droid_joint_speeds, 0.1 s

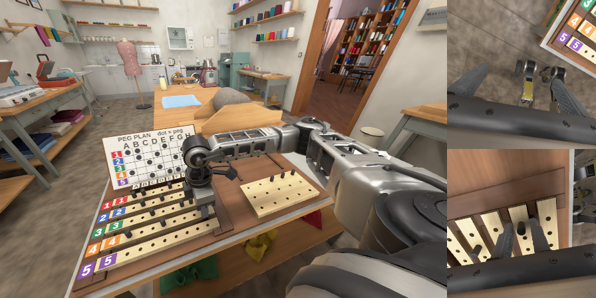R joints 77 48 -85 119 -99 90 -5, 374 -167 44, 0 0 -100, -97 26 0, 28. L joints -29 129 39 127 119 -73 55, 333 228 183, 0 0 -100, 0 -100 0, 110. Torso joints 348. Base. Head -36 33. Camera 112 -52 441, 68 -49 -55, -59 -81 0

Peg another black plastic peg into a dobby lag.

[0.17, 0.09, 0.14, 0.07, 0.23, 0.17, -0.03, 0.74, 0.00, 0.01, 0.00, 0.00, 0.00, 0.00, 0.00, 0.00, 0.000, 0.000, 0.000, 0.00, 0.00, 0.00]
